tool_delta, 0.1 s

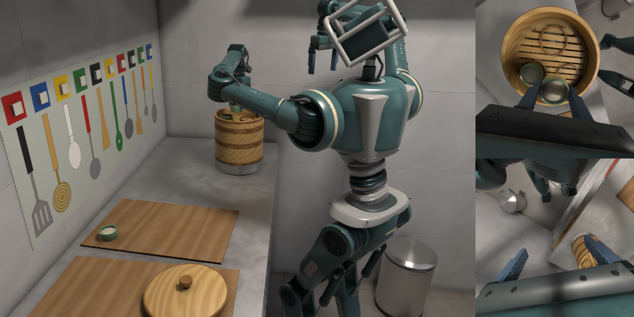R 315 260 1378, 0 100 0, -80 0 -60, 110. L -1 424 1461, 0 100 -1, 69 -1 -73, 53. Base. Camera 711, 0 41 91, 100 -1 0

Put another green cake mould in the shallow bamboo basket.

R500500500500500500500 L558484504501500500494 B500500500
